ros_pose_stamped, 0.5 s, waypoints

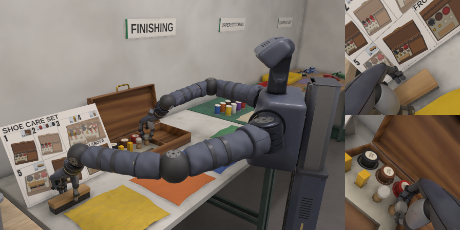R 626 -112 71, 1 0 -100, 97 -25 1, 20, tips 15 27 124, 24 62 126, 6 63 125, -10 43 56, -22 42 51. L 711 405 42, 0 0 -100, -93 35 0, 61, tips 15 -9 125, 24 -85 126, 6 -85 125, -10 -40 66, -21 -39 59. Base. Camera 85 1201 680, 28 -90 -33, -95 -31 3
right_pose: {position: {x: 0.6256, y: -0.1124, z: 0.0715}, orientation: {x: 0.790, y: 0.614, z: 0.003, w: 0.001}}
right_gripper: {position: 0.0204}
right_thumb: {thumb_x: 0.0151, thumb_y: 0.0270, thumb_z: 0.1241}
right_index: {index_x: 0.0239, index_y: 0.0617, index_z: 0.1256}
right_middle: {middle_x: 0.0058, middle_y: 0.0631, middle_z: 0.1249}
right_ring: {ring_x: -0.0100, ring_y: 0.0431, ring_z: 0.0560}
right_little: {little_x: -0.0219, little_y: 0.0418, little_z: 0.0506}
left_pose: {position: {x: 0.7111, y: 0.4055, z: 0.0417}, orientation: {x: 0.568, y: -0.823, z: -0.002, w: 0.001}}
left_gripper: {position: 0.0610}
left_thumb: {thumb_x: 0.0148, thumb_y: -0.0090, thumb_z: 0.1247}
left_index: {index_x: 0.0238, index_y: -0.0851, index_z: 0.1258}
left_middle: {middle_x: 0.0063, middle_y: -0.0850, middle_z: 0.1254}
left_ring: {ring_x: -0.0097, ring_y: -0.0401, ring_z: 0.0660}
left_little: {little_x: -0.0211, little_y: -0.0387, little_z: 0.0595}
base: {forward: 0.0000, left: 0.0000, turn_left: 0.000}

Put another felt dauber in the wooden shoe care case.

right_pose: {position: {x: 0.6256, y: -0.1124, z: 0.0717}, orientation: {x: 0.790, y: 0.614, z: 0.003, w: 0.001}}
right_gripper: {position: 0.0305}
right_thumb: {thumb_x: 0.0160, thumb_y: 0.0210, thumb_z: 0.1244}
right_index: {index_x: 0.0241, index_y: 0.0673, index_z: 0.1258}
right_middle: {middle_x: 0.0058, middle_y: 0.0684, middle_z: 0.1250}
right_ring: {ring_x: -0.0102, ring_y: 0.0430, ring_z: 0.0558}
right_little: {little_x: -0.0214, little_y: 0.0415, little_z: 0.0511}
left_pose: {position: {x: 0.7110, y: 0.4055, z: 0.0418}, orientation: {x: 0.568, y: -0.823, z: -0.003, w: -0.002}}
left_gripper: {position: 0.0446}
left_thumb: {thumb_x: 0.0149, thumb_y: -0.0173, thumb_z: 0.1247}
left_index: {index_x: 0.0238, index_y: -0.0763, index_z: 0.1258}
left_middle: {middle_x: 0.0063, middle_y: -0.0750, middle_z: 0.1254}
left_ring: {ring_x: -0.0098, ring_y: -0.0401, ring_z: 0.0660}
left_little: {little_x: -0.0208, little_y: -0.0386, little_z: 0.0594}
base: {forward: -0.0002, left: 0.0000, turn_left: 0.000}
